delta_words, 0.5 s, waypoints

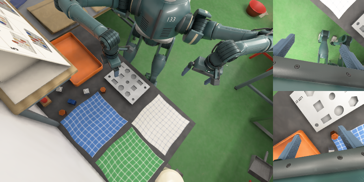R -22 649 378, 4 100 2, 44 0 -90, 92. L 379 563 304, 0 100 0, -94 0 33, 110. Base. Camera 800, 15 92 36, 99 -16 0

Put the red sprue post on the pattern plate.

R left 18 down 5 near 3 tipaway 1 cw 25 tipright 1 close 6 L right 0 B500500500
